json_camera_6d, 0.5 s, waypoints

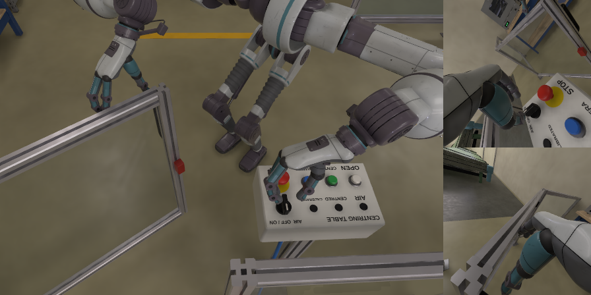R -274 -137 851, 4 71 70, -68 53 -50, 119, tips 21 -14 152, 27 128 154, 6 130 155. L 155 103 682, -15 82 55, 99 9 13, 36, tips 22 -29 153, 30 -86 155, 6 -86 154. Camera 1613, 3 -56 -83
{"right": {"position": [-0.274, -0.137, 0.851], "rotation": [0.733, 0.458, -0.502, -0.679, 0.535, -0.504], "gripper": 0.119, "thumb": [0.021, -0.014, 0.152], "index": [0.027, 0.128, 0.154], "middle": [0.006, 0.130, 0.155]}, "left": {"position": [0.155, 0.103, 0.682], "rotation": [-0.060, -0.562, 0.825, 0.987, 0.090, 0.133], "gripper": 0.036, "thumb": [0.022, -0.029, 0.153], "index": [0.030, -0.086, 0.155], "middle": [0.006, -0.086, 0.154]}}

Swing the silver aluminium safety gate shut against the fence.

{"right": {"position": [-0.211, -0.052, 0.796], "rotation": [0.738, 0.454, -0.500, -0.674, 0.537, -0.507], "gripper": 0.119, "thumb": [0.021, -0.014, 0.152], "index": [0.031, 0.131, 0.154], "middle": [0.006, 0.130, 0.155]}, "left": {"position": [0.155, 0.104, 0.682], "rotation": [-0.060, -0.563, 0.824, 0.987, 0.090, 0.134], "gripper": 0.037, "thumb": [0.022, -0.029, 0.153], "index": [0.030, -0.087, 0.154], "middle": [0.006, -0.086, 0.154]}}
